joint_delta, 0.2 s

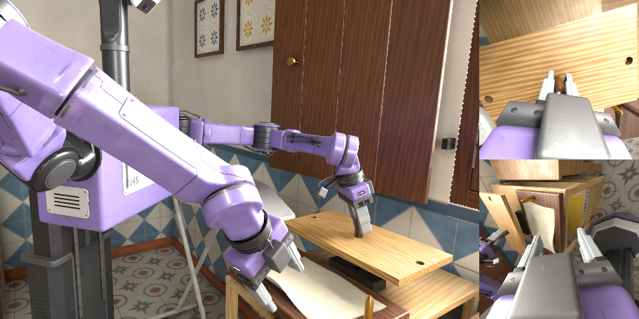R joints 149 44 16 120 -26 -26 52, 493 -179 167, 28 50 -82, -41 -71 -57, 70. L joints 85 36 95 84 -81 -104 107, 630 195 151, 31 15 -94, 43 -90 -1, 22. Torso joints 705. Base. Camera 585 -712 476, -30 94 -19, 95 31 2

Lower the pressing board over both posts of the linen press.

R503501498503499501500500 L529475464596536464634479 B500500500
